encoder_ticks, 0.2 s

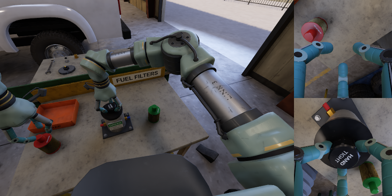R joints 103 -7 -108 74 -99 89 -74, 488 113 165, 0 0 -100, 57 -82 0, 40, tips 0 -27 145, 25 16 146, -24 12 145. L joints 98 72 -86 127 -123 121 -75, 365 345 223, 0 0 -100, 0 -100 0, 38, tips 0 27 147, 24 -14 146, -24 -14 146. Torso joints 393. Base. Camera 106 -9 609, 69 -10 -72, -15 -99 0
3214,1973,818,2895,924,3065,1202,40,0,-27,145,25,16,146,-24,12,145,3161,2862,1073,3492,654,3425,1192,38,0,27,147,24,-14,146,-24,-14,146,393,0,0,2048

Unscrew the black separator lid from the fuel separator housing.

3226,1968,805,2890,946,3055,800,25,0,4,128,-13,-12,116,16,-1,119,3160,2862,1073,3491,653,3425,1191,39,0,27,147,24,-13,146,-24,-13,146,393,0,0,2048
